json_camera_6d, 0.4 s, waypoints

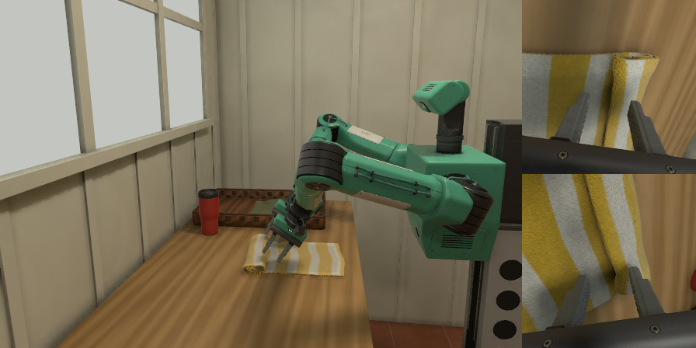R 46 220 1513, -53 81 24, -84 -54 -1, 44. L 38 257 1352, -52 82 25, -85 -53 -1, 44. Base. Camera 585, -1 -98 -21
{"right": {"position": [0.046, 0.220, 1.513], "rotation": [-0.118, 0.205, -0.972, -0.839, -0.544, -0.013], "gripper": 0.044}, "left": {"position": [0.038, 0.257, 1.352], "rotation": [-0.126, 0.213, -0.969, -0.846, -0.532, -0.007], "gripper": 0.044}, "base": [0.000, 0.000, 0.000]}

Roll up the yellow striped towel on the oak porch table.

{"right": {"position": [0.033, 0.188, 1.506], "rotation": [-0.117, 0.203, -0.972, -0.972, -0.223, 0.071], "gripper": 0.044}, "left": {"position": [0.025, 0.225, 1.346], "rotation": [-0.122, 0.219, -0.968, -0.972, -0.222, 0.072], "gripper": 0.044}, "base": [0.000, 0.000, 0.000]}
